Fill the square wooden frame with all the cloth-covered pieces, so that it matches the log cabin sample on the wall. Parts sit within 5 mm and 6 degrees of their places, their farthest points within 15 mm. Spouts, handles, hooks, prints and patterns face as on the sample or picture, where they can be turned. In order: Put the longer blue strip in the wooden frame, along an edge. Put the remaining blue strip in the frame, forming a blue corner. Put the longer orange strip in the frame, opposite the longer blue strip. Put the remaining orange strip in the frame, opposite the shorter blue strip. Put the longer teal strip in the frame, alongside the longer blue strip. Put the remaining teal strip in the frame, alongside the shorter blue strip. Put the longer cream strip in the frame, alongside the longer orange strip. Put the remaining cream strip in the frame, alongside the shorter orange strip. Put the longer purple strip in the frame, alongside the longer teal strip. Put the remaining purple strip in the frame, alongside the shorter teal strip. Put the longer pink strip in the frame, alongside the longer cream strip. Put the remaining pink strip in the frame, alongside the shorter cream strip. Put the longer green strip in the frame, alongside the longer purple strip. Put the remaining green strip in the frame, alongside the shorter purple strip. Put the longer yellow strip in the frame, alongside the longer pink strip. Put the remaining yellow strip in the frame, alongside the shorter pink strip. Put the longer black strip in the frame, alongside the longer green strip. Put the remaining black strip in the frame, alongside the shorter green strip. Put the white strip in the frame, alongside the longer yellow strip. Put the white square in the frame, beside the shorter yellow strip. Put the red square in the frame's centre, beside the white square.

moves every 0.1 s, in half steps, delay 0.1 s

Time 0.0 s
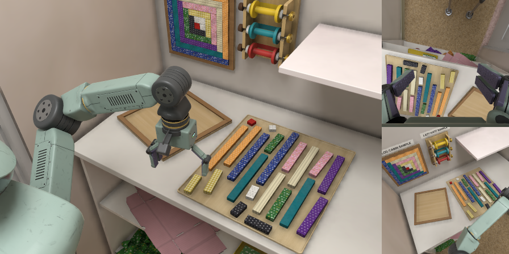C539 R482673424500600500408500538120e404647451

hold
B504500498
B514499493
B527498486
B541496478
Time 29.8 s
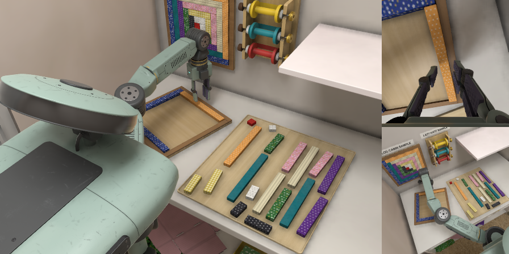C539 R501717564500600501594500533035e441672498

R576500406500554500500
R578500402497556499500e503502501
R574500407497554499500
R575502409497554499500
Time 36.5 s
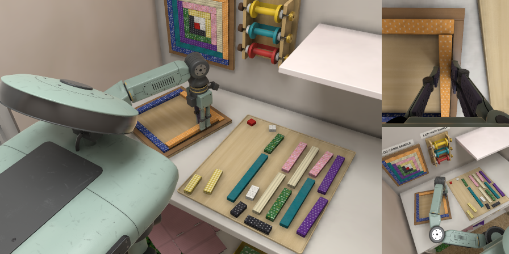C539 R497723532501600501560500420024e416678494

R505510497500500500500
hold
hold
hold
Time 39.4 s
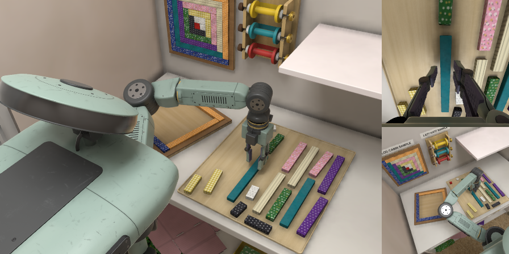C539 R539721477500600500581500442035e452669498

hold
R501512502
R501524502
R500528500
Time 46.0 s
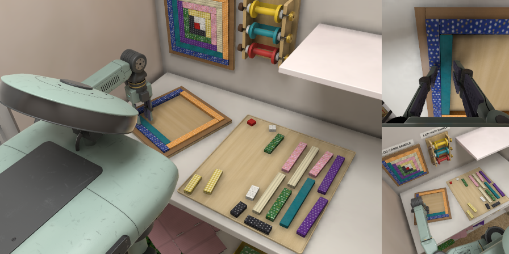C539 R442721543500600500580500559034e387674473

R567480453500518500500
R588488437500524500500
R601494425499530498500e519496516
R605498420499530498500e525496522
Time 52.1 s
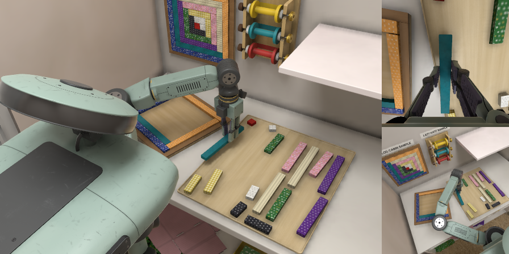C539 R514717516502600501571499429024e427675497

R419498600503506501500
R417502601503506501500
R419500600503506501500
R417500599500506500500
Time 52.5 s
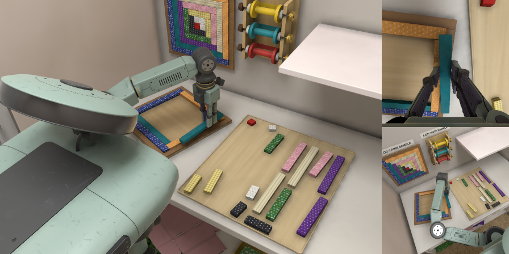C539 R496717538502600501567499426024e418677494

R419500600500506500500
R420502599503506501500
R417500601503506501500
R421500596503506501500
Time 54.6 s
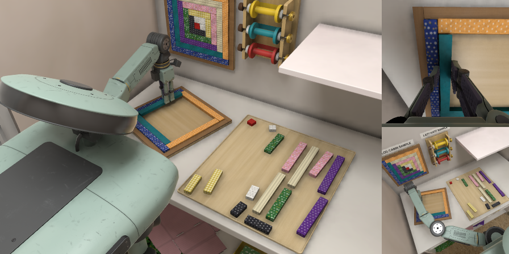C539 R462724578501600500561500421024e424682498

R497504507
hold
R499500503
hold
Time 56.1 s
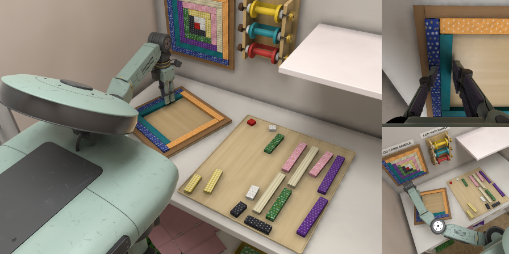C539 R462722579500600500561500420033e426681498

R537474472500498500500
R563480454500496500500
R582486439500494500500
R595494427500494500500
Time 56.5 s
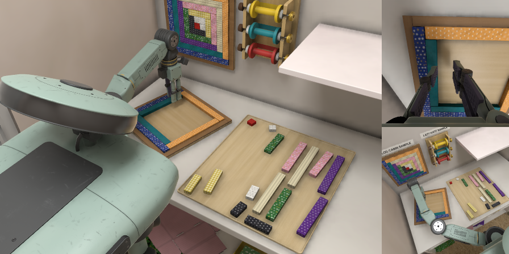C539 R474718570500600500563500422033e425679497

R600498423500492500500
R600500423500492500500
R605500423499492498500
R602500422497492499500e533504509
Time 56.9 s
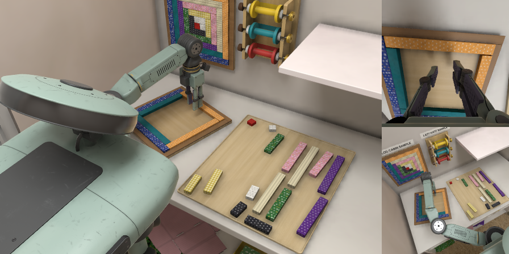C539 R495717553500600501567501426033e427677497

R602500422497494499500
R602500422499494498500
R603500424499494498500
R603500421499492498500
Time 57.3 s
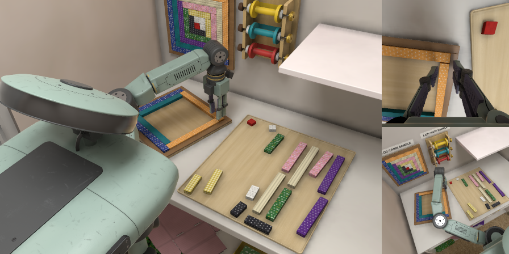C539 R517717537500600500570500429033e437677499

R600502423500492500500
R602506422500494500500
R603512424499494498500
R605518423499492498500
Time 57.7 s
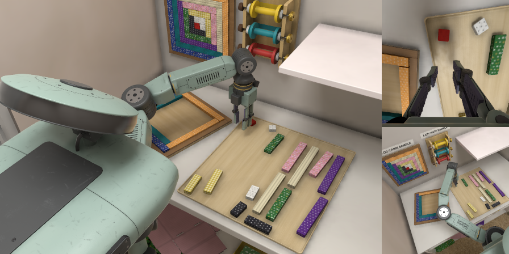C539 R542719518500600500575500433033e453675500

R600518423500492500500
R600510423500494500500
R602504422499494498500
R601500425499492498500
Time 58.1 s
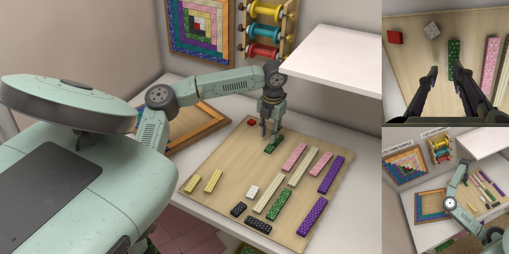C539 R563721502500600500578500437033e472675497

R602500422499492498500
R595500427502494499500
R580500440502496499500
R561498455501496497500
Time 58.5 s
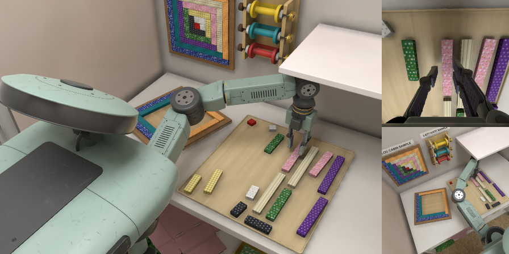C539 R580721489499600500580501440033e491674490

R540500470
R517500486
R507500495500500500500
hold
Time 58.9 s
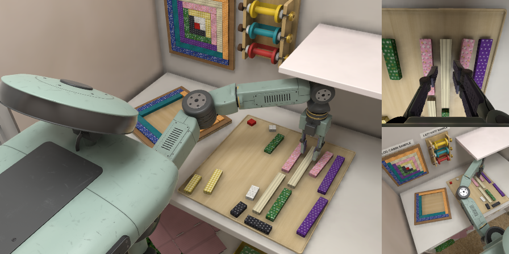C539 R585721485500600500581500441033e496675487

hold
R498512501
R500524500
R501528502
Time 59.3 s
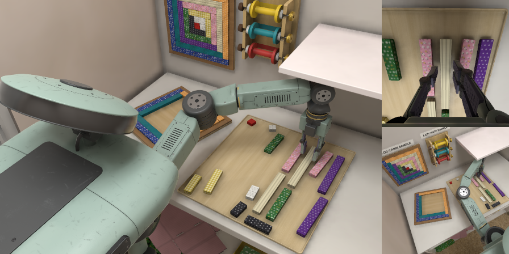C539 R585723485500600500581500441033e496676487

R500522500
R498512501
hold
hold
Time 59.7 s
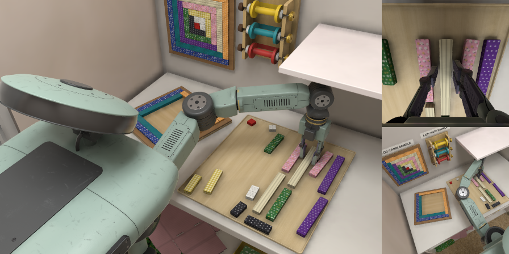C539 R585726485500600500581500441033e496677488

R500500500500500500481
hold
hold
hold
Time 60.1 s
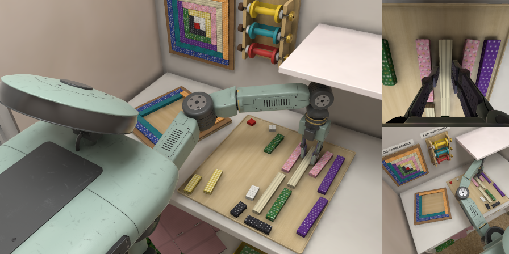C539 R585726485500600500581500442025e496677488

hold
hold
hold
hold
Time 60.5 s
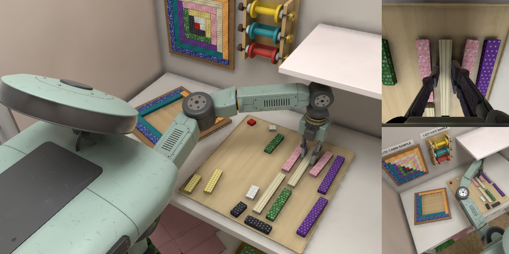C539 R585726485500600500581500442024e496677488

R500478500
R498462501
R485466513500494500500
R464488529500486500500
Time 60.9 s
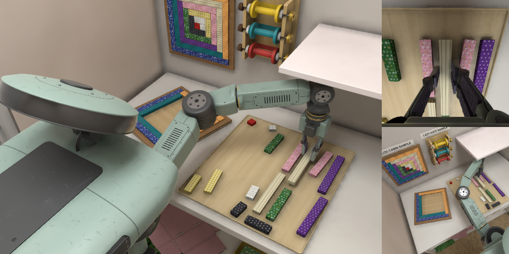C539 R583721487500600501583500444024e495674487

R440500554500478500500e438502533
R420500570500470500500e418504540
R406500582500466500500
R399500587500464500500
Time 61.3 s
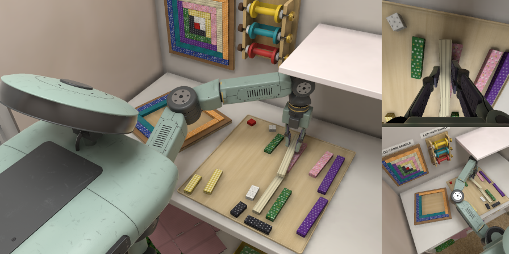C539 R569721500501600501592500460024e479674495

R398500588500464500500
R399498587500464500500
R398488588501462502500
R399476587501462502500
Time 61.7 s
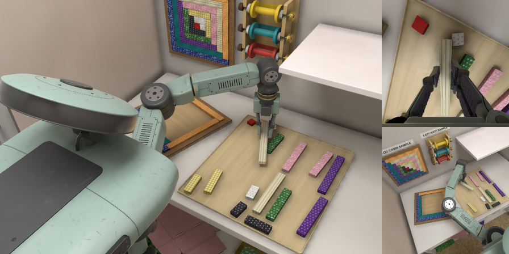C539 R547720518501600501599499486024e459673499

R399480587501464502500
R396490589501464502500
R399498587500464500500
R401498586501464502500
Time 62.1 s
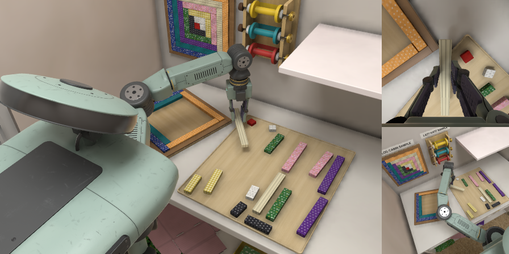C539 R526717537500600502599499513024e444672499

R398500588501462502500
R398500588501462502500
R401500586503464501500
R401500586503464501500
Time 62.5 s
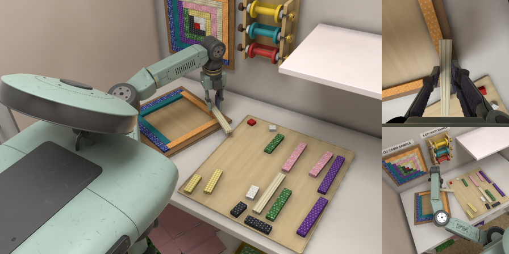C539 R504717555499600502592500540024e435672498

R408504578501468502500
R423508568501472502500
R442510553501478502500
R462510533503486501500
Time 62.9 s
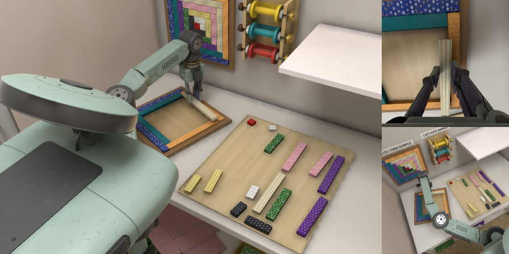C539 R487719570498600502581500558024e434674498

R481506515
R495504503500498500500
hold
hold
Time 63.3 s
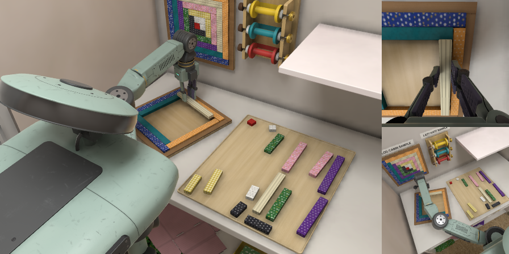C539 R485720572498600503580500560024e434674498

R500506500
R501514502
R503514498
R507508495
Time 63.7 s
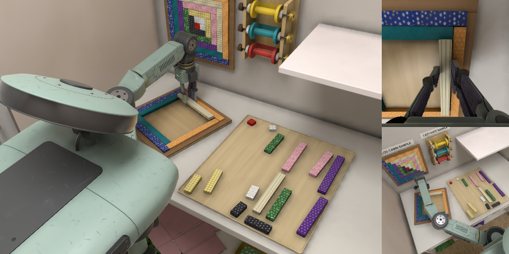C539 R485722572498600502580500560024e433675498

R505508497499500498500
R504516502495500496500
R505514504
R506506505
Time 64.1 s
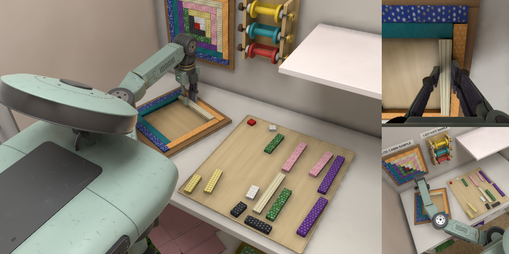C539 R486724572500600500580500560024e434677499

hold
hold
hold
R501500502500500500510
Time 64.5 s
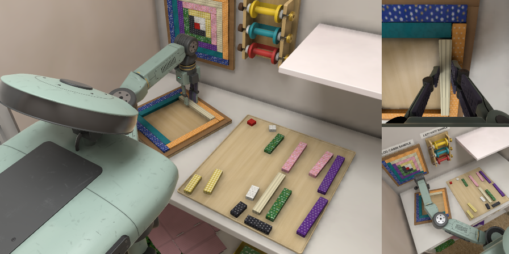C539 R486724572500600500580500560024e435677499

hold
hold
hold
hold
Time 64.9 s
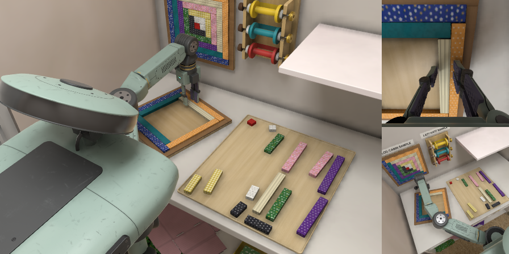C539 R486724572500600500580500560034e435677499

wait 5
R500490500
R501478497
R510470479502506499500
R522474458500512500500
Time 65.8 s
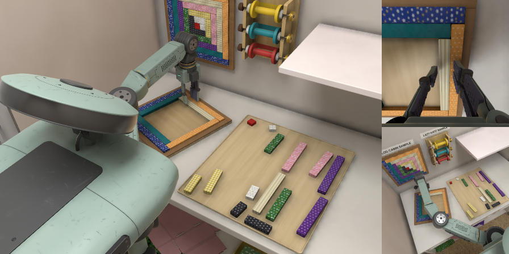C539 R487720571500600500581500559034e435675499

R537482431500522500500e469490490
R552488406500530500500
R559494389499534498500
R562496382497536499500
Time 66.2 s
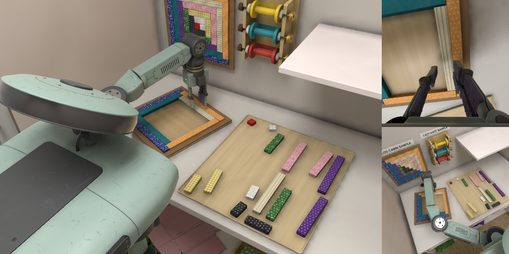C539 R497717553500600501591499542034e427672496

R564500378498538501500
R565500380498538501500
R563500381497536499500
R565500380497536499500
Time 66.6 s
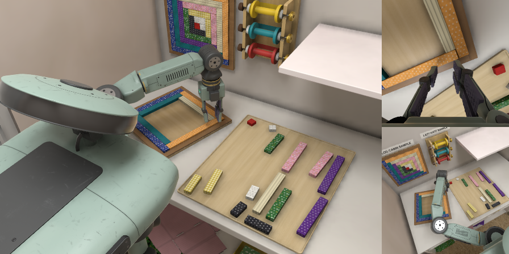C539 R510717527500600501599500517034e427670495

R565502380497538499500
R564502382497538499500e538502510
R564510382497536499500e545506513
R567514378499536498500
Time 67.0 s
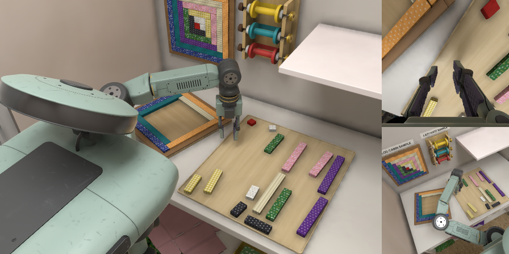C539 R523718502500600501599500490034e434669497

R565506380499538498500
R565494380497538499500
R565490380498538501500
R563492383500536500500
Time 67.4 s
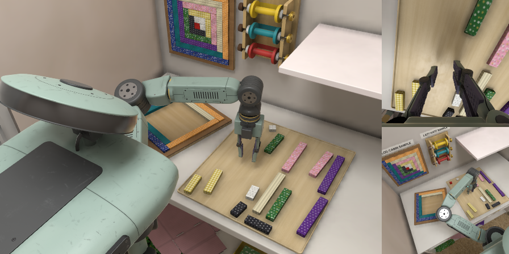C539 R537718477500600501593501463034e450667497

R559500391499534498500
R552510403497530499500e580506493
R539518429497522499500
R526520453499514498500
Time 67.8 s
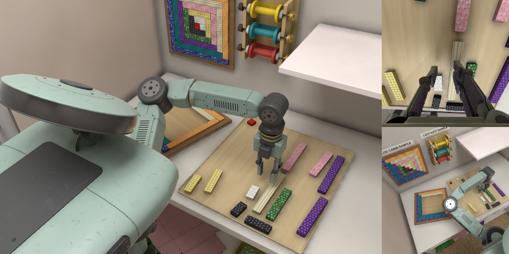C539 R548720456500600500582500443034e466667495

R511512478
R503504493500502500500
hold
hold
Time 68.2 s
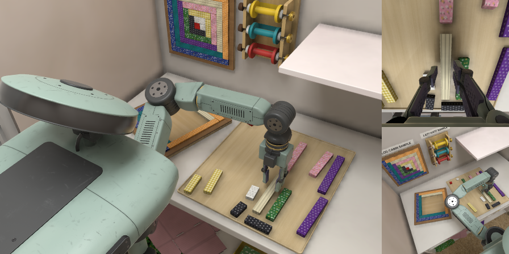C539 R549721454500600501581500441034e469667495

R501512502
R501524502
R501528502
R500520500
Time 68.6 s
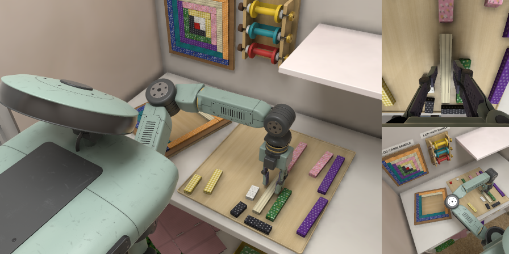C539 R549725454500600500581500442034e469669496

R499512498
hold
hold
R501500502500500500480
hold
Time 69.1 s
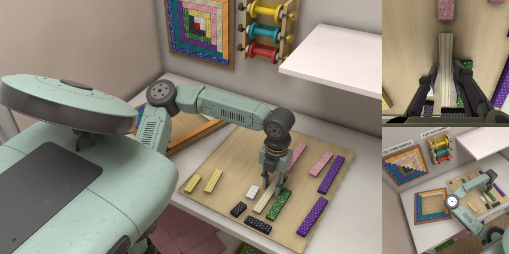C539 R549727454500600500581500441034e469669496

hold
hold
hold
hold
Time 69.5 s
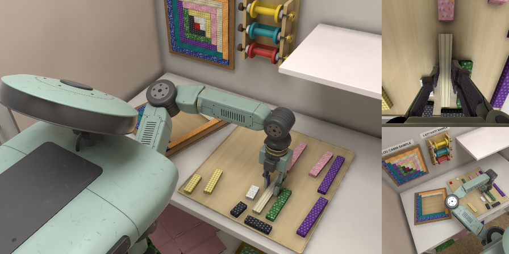C539 R549727454500600500581500442025e469669496

hold
hold
hold
hold
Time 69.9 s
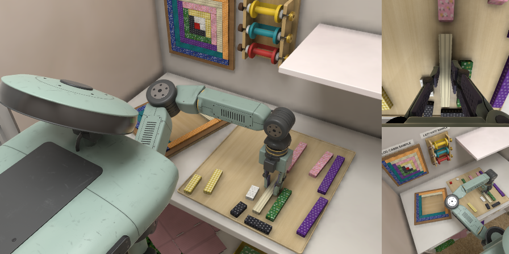C539 R549727454500600500581500442024e469669496

R500476500
R498454501
R486456515500502500500
R473472535500504500500
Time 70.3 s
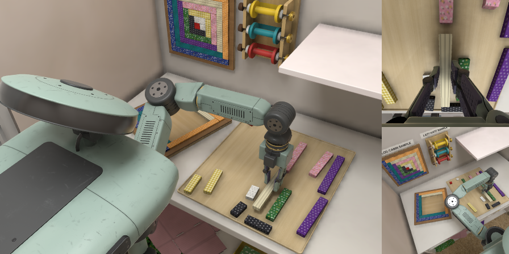C539 R547719456500600501580500441024e467666495

R453486562500506500500
R438490582500508500500
R427496595500510500500e405528517
R423500600502510499500e401534512
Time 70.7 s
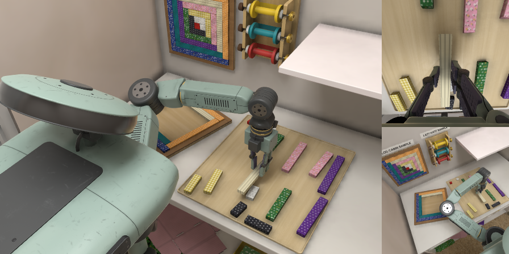C539 R536717471501600500577499436024e450670498

R424504601503510501500
R423504602503510501500
R423500602503512501500
R423496600503512501500e418498479
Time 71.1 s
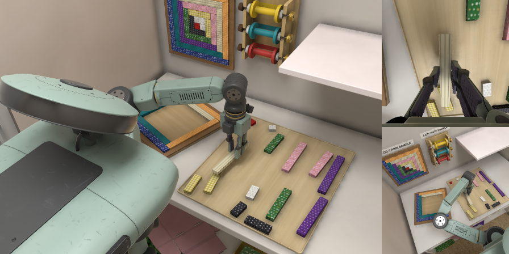C539 R520718493502600501572500430024e430676498

R424496601502510499500e424492475
R423498602502510499500
R423500602502510499500
R423502600503510501500e452502480
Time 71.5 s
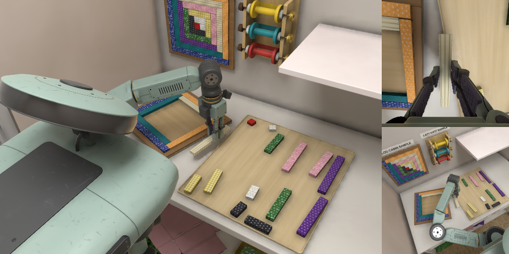C539 R503717514503600501566499425024e416678494

R428504593503510501500e460486477
R439506581503510501500e471492483
R454510561
R470512540500504500500
